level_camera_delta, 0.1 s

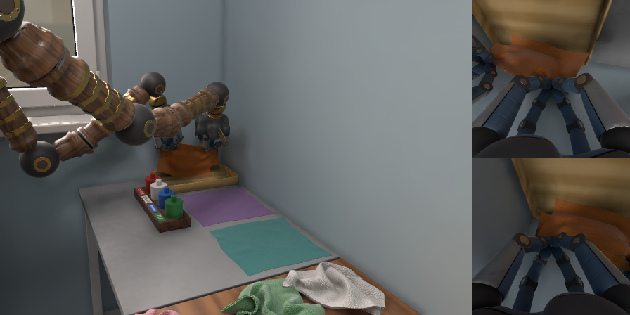R -90 431 1542, -11 81 58, -93 -29 21, 6, tips 0 -13 179, 11 -2 178, -1 13 178, -12 2 178. L -243 416 1483, 8 86 51, -28 51 -81, 8, tips 0 15 177, 13 1 177, -1 -13 177, -13 0 177. Base. Camera 1341, 1 30 96, 100 -3 0

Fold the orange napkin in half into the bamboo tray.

R505504491497500499494t500504497i495502498m501493497r506498497 L502512493498500501492t500500500i497499498m501502499r502500499 B500500500
